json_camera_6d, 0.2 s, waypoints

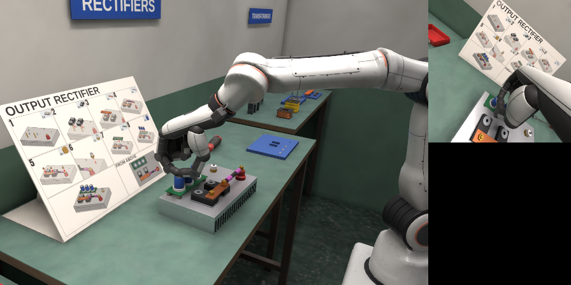R -81 84 857, -9 93 36, -91 -22 34, 0, tips 23 59 152, 27 73 153, 9 64 89, -14 61 80, -31 59 73. Base. Camera 476, 6 -93 -36
{"arm": {"position": [-0.081, 0.084, 0.857], "rotation": [-0.399, 0.297, -0.868, -0.913, -0.219, 0.345], "gripper": 0.000, "thumb": [0.023, 0.059, 0.152], "index": [0.027, 0.073, 0.153], "middle": [0.009, 0.064, 0.089], "ring": [-0.014, 0.061, 0.080], "little": [-0.031, 0.059, 0.073]}, "base": [0.000, 0.000, 0.000]}

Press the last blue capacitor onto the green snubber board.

{"arm": {"position": [-0.078, 0.110, 0.867], "rotation": [-0.402, 0.308, -0.862, -0.913, -0.201, 0.354], "gripper": 0.000, "thumb": [0.028, 0.082, 0.140], "index": [0.032, 0.052, 0.142], "middle": [0.009, 0.064, 0.090], "ring": [-0.015, 0.061, 0.079], "little": [-0.031, 0.059, 0.073]}, "base": [0.000, 0.000, 0.000]}
